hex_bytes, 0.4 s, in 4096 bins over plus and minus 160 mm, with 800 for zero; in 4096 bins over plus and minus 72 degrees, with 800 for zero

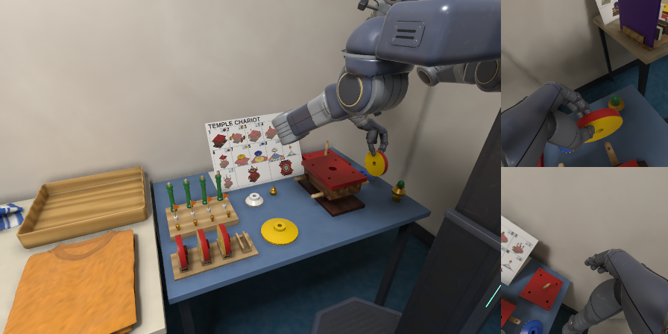R 402 149 1094, 0 100 0, -35 0 94, 96, tips 15 -12 123, 21 106 124, 4 106 125, -13 107 122, -28 104 102. L 476 470 926, 9 96 -25, -93 0 -36, 11, tips 15 -35 124, 23 -60 125, 7 -60 125, -11 -42 56, -22 -42 51. Base. Camera 625, -1 49 87, 100 2 0

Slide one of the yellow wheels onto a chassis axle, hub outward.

7FC800800800800800000800800800800800800800800800800800800800800800713791B12800800800FFF800800800800800800800800800800800800800800800800800800
